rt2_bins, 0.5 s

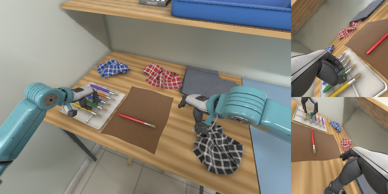R 450 -110 902, 0 0 -100, 88 47 0, 96, tips 15 -12 123, 21 106 124, 4 106 125. L 491 309 846, 11 -3 -99, -96 27 -11, 22, tips 15 -29 124, 21 -66 126, 4 -65 125. Base. Head 9 49. Camera 160 12 1323, 65 10 -75, 15 -99 0

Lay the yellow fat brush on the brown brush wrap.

0 128 128 128 128 128 128 0 128 128 128 128 128 128 128 128 128 132 174 113 126 122 126 196 128 128 128 128 128 128 128 128 128 128 128 128 128 128
